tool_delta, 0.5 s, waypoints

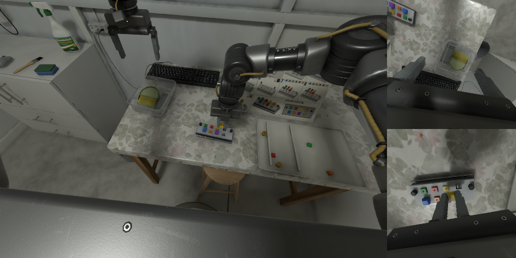R 122 523 377, 0 100 -1, 99 0 -14, 17. L -181 276 487, 0 100 0, -100 0 10, 110. Base. Camera 601, 0 83 56, 100 0 0

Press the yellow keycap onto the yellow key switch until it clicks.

R508487512500501514483 L500500500 B500500500
